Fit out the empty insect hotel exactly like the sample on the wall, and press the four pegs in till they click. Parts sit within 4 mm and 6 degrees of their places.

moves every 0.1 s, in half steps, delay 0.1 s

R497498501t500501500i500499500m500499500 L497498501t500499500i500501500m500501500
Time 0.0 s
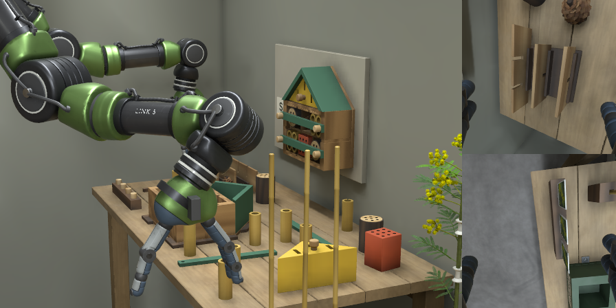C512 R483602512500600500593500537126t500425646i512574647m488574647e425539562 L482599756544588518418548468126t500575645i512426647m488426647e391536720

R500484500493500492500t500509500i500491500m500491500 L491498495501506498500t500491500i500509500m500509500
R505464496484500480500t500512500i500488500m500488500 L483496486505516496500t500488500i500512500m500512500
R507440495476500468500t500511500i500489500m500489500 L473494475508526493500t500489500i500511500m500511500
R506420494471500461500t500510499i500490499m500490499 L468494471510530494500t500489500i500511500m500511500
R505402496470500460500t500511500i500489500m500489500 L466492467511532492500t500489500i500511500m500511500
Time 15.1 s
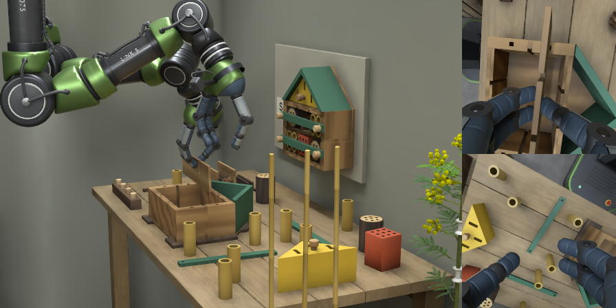C512 R495571612500600500418500558040t500471645i512528647m488528647e403550613 L478598681484598513591509540000t500508644i512491646m488491646e392545703

L489510475
L495502493497500501500
hold
hold
hold
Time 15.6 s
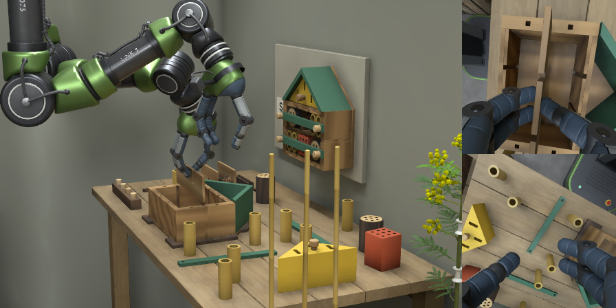C512 R496571612500600500418500558040t500471645i512528647m488528647e403550613 L475601674484598512591510540000t500508644i512491646m488491646e392545701

Lm500525486
hold
L496498503
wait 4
L497498501501500503500
L497498501503500506500
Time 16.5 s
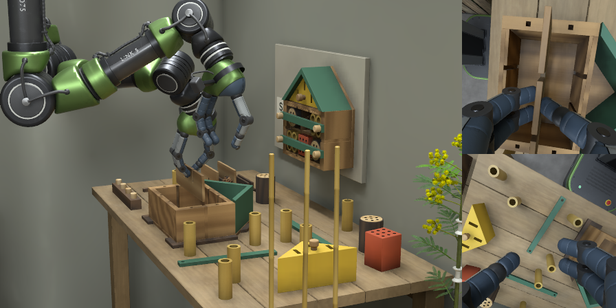C512 R495571612500600500418500558040t500471645i512528647m488528647e403550613 L475601674484598512591511540000t500508644i512491646m488491646e392545701

L497500501505498507500
L497504501
L497506501
L497506501
L497506501
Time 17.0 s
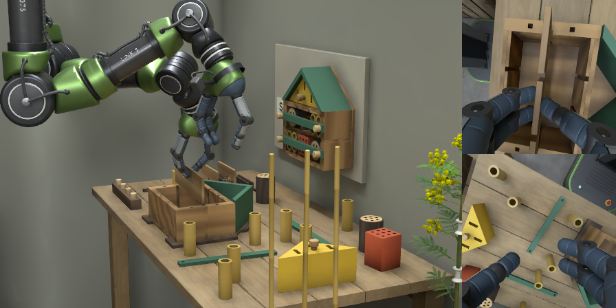C512 R496571612500600500418500558040t500471645i512528647m488528647e403550613 L475602674480597514590513541000t500508644i512491646m488491646e394544700

L498504499
L499502497
L499502497
hold
L497502501497500498500
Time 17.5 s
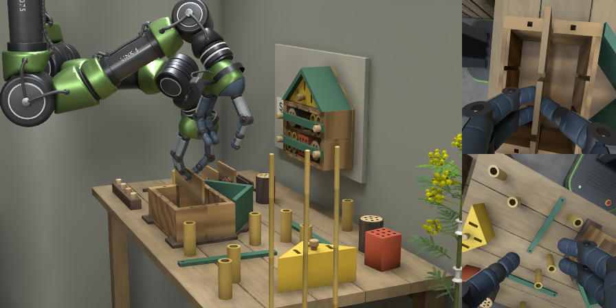C512 R495571612500600500418500558040t500471645i512528647m488528647e403550613 L475603674480597514590513541000t500508644i512491646m488491646e394544700

L496504503t500474484i500525486
L495508504495500497500
L496508507
L497506505
L496504503498500499500
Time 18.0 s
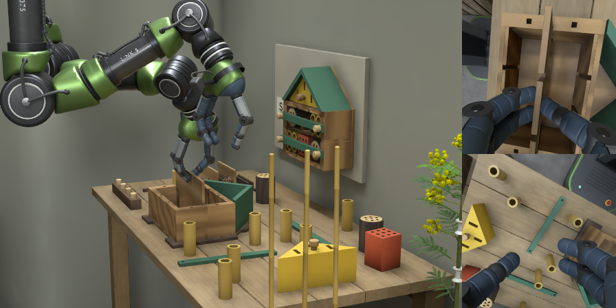C512 R495571612500600500418500558040t500471645i512528647m488528647e403550613 L475604674481597512590513541000t500508644i512491646m488491646e393545700

hold
hold
hold
L496520503
L496544503
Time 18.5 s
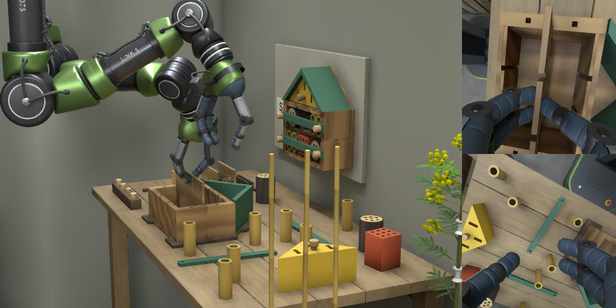C512 R496571612500600500418500558040t500471645i512528647m488528647e403550613 L475605674481598511591513541000t500508644i512491646m488491646e393545701

L496568503
L497578501
L497570501
L497554501
L497530501
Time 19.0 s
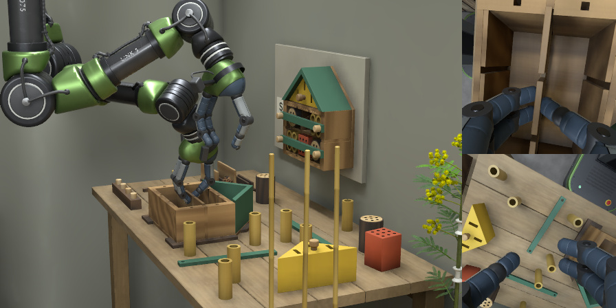C512 R496571612500600500418500558040t500471645i512528647m488528647e403550613 L475618674481598511590513541000t500508644i512491646m488492646e394544700

L497514501
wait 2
Lt500475485m500526485
hold
Lt500487494i500513494m500514494
Lt500499500i500501500m500500501
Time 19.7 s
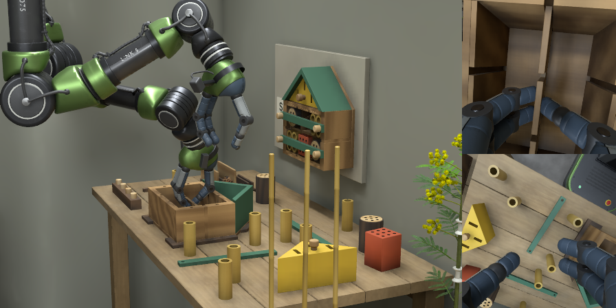C512 R495571612500600500418500558040t500471645i512528647m488528647e403550613 L475621674481598511591513541000t500508644i512491646m488492646e395544700

L497496501t500501500i500499500m500498500
Lt500502500i500497500m500497500
Lt500503499i500497499m500497499
Lt500508500i500492500m500492500
Lt500518500i500484500m500484500
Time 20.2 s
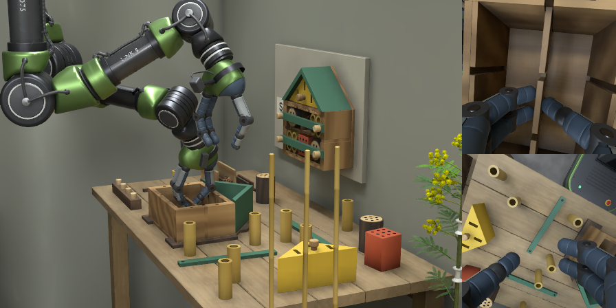C512 R496571612500600500418500558040t500471645i512528647m488528647e403550613 L475620674481598511591513541007t500512645i512488646m488488646e395544700

Lt500524501i500477501m500477501
L497490501t500521500i500479500m500479500
L499474502t500513500
L500452509500498500500t500509500
L503428523498494499500t500506500
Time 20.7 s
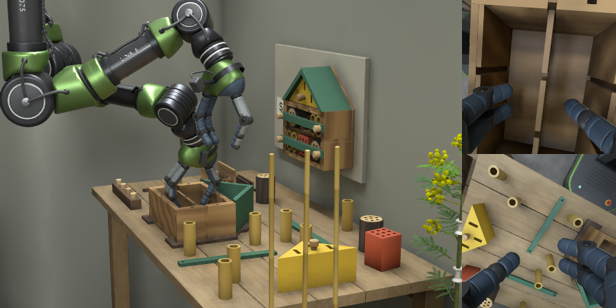C512 R495571612500600500418500558040t500471645i512528647m488528647e403550613 L475618674481598511591513541057t500537645i512464647m488464647e394544700

L504414546499488497500t500502500
L507410573497480496500
L510418600497472494500t500499500
L514434618497468494500
L517452629498466492500
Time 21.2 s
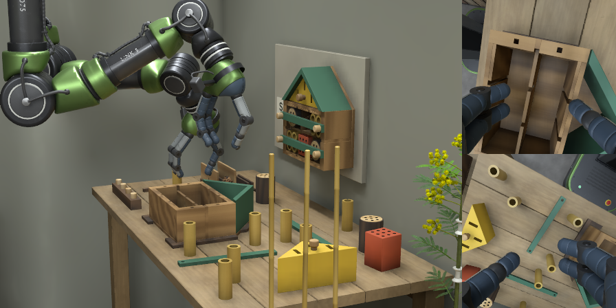C512 R495571612500600500418500558040t500471645i512528647m488528647e403550613 L477602686483598507585511551061t500540645i512462646m488462647e391546704

L519466634498464492500
L518478639498464492500
L518486639500462491500
L520494640500462491500
L518500639501462489500
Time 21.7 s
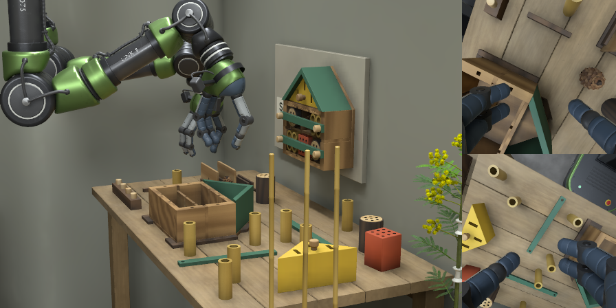C512 R496571612500600500418500558040t500471645i512528647m488528647e403550613 L481596714488599501570508571061t500540645i512462646m488462647e390547711

L517506641501464489500
L517510641501464489500
L517512641501462489500
L518514639503462490500
L518514636503462490500
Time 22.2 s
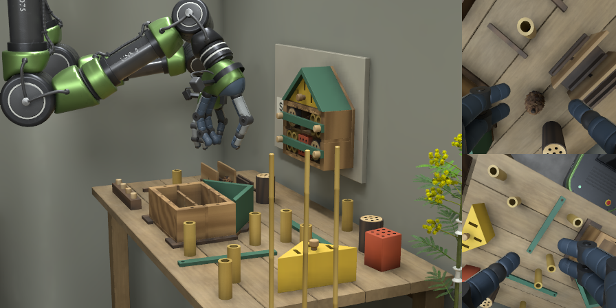C512 R495571613500600500418500558040t500471645i512528647m488528647e403550613 L485598742494600499550504587061t500540645i512462646m488462647e393546718

L516516631503462490500
L514512606502468492500
L507506566503480495500
hold
hold
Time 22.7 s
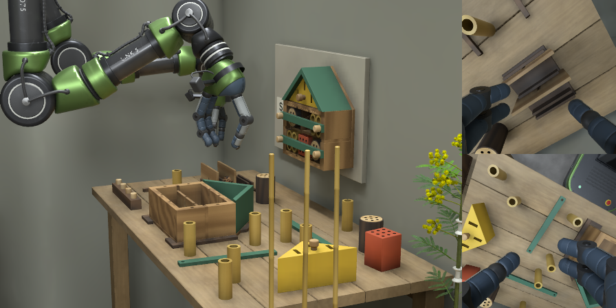C512 R496571613500600500418500558040t500471645i512528647m488528647e403550613 L488601764500600499530501595061t500540645i512462646m488462647e399543725

hold
hold
hold
hold
L500500500
hold
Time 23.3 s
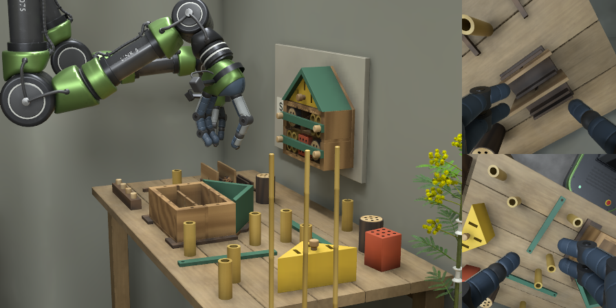C512 R495571613500600500418500558040t500471645i512528647m488528647e403550613 L488601764500600500530500595061t500540645i512462646m488462647e399543725

hold
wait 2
B500494503
B500483507
B501470513
B501459517
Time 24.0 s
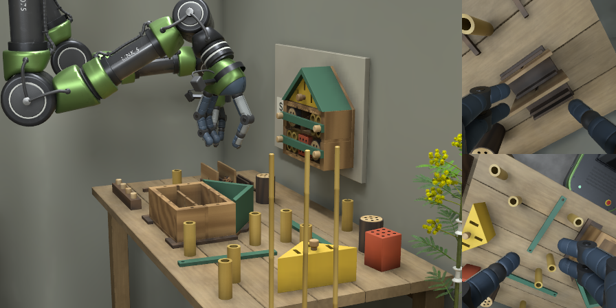C512 R496571612500600500418500557040t500471645i512528647m488528647e404550611 L488601763500600500529500596061t500540645i512462646m488462647e400543723

B501450521
B501444524
B502440526
B502438527
B502440526
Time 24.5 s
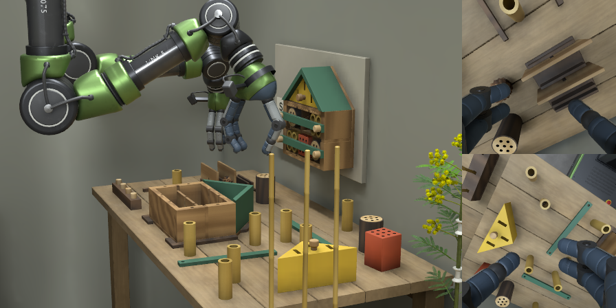C512 R511571597500600500414500551040t500471645i512528647m488528647e419550591 L491601748500600500522500598061t500540645i512462646m488462647e406543702

B502444524
B501451521
B501459518
B501470513
B501482508
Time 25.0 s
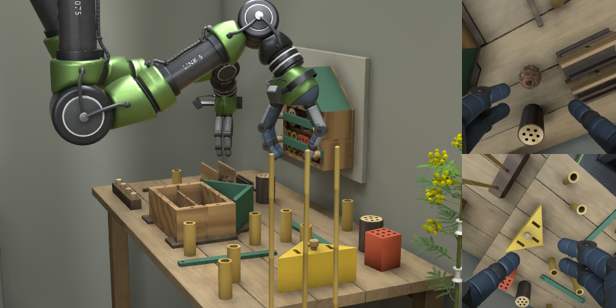C512 R528571585500600500410499543040t500471645i512528647m488528647e436550571 L495601733500600500513500599061t500540645i512462646m488462647e414543680

hold
hold
hold
hold
hold
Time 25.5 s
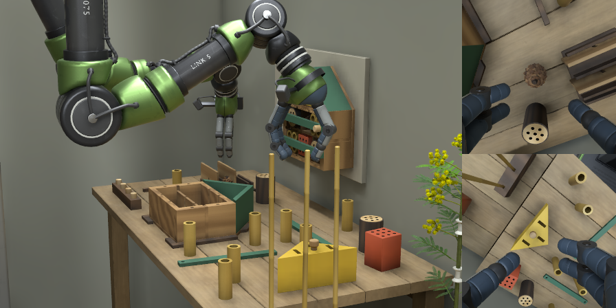C512 R530571584500600500409500542040t500471645i512528647m488528647e439550567 L495601732500600500512500599061t500540645i512462646m488462647e415543677

hold
hold
R498500499
hold
hold
